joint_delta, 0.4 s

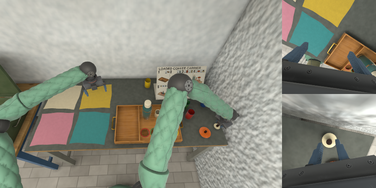R joints 127 30 108 101 -111 -42 -39, 318 -973 878, 3 -21 -98, -99 -13 0, 35. L joints 105 14 -85 90 104 -98 78, 737 -146 1126, 0 0 -100, 0 -100 0, 110. Torso joints 572. Base. Camera 120 -213 1902, 53 -22 -82, -34 -94 3

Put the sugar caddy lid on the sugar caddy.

R489512516496512512492497 L499500500501499501500500 T502 B500500500
